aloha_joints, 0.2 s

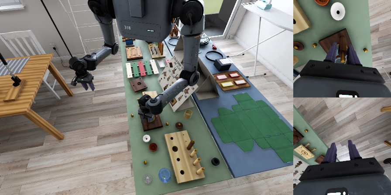R joints -20 11 2 128 33 -111 138, 299 -328 280, 0 0 -100, 21 -98 0, 38. L joints 8 14 -33 89 -80 -74 -69, 327 105 130, 0 0 -100, -2 -100 0, 34. Torso joints 786. Base. Camera 767 295 974, -58 -24 -78, -34 94 -3
[0.131, 0.251, -0.574, 1.553, -1.405, -1.283, -1.198, 0.36, -0.345, 0.191, 0.038, 2.226, 0.572, -1.936, 2.413, 0.41, 0.786, 0.000, 0.000, 0.000]

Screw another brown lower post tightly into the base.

[-0.002, 0.149, -0.392, 1.594, -1.248, -1.428, -1.070, 0.36, -0.344, 0.193, 0.037, 2.229, 0.571, -1.939, 2.416, 0.41, 0.785, 0.000, 0.000, 0.000]
